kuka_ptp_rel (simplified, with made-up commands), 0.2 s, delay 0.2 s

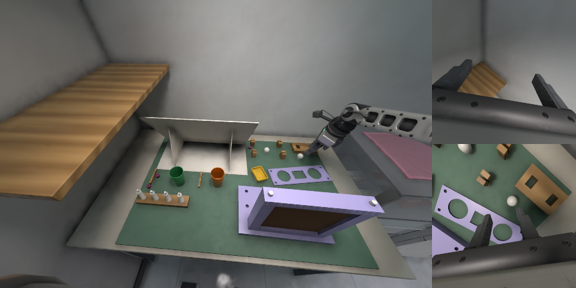R joints 83 45 -111 53 -66 57 -50, 570 -368 109, 15 19 -97, 78 -63 0, 44. L joints 151 5 -112 37 -97 94 -131, 532 209 806, 73 50 -45, 57 -82 0, 110. Torso joints 480. Base. Head 5 46. Camera 120 6 574, 69 6 -72, 8 -100 0

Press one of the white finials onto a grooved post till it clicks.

R: PTP_REL {A1 -1.26, A2 -1.34, A3 -1.05, A4 -1.34, A5 -0.85, A6 -3.01, A7 8.36}
L: PTP_REL {A1 0.02, A2 0.03, A3 0.00, A4 0.05, A5 0.00, A6 0.01, A7 0.02}
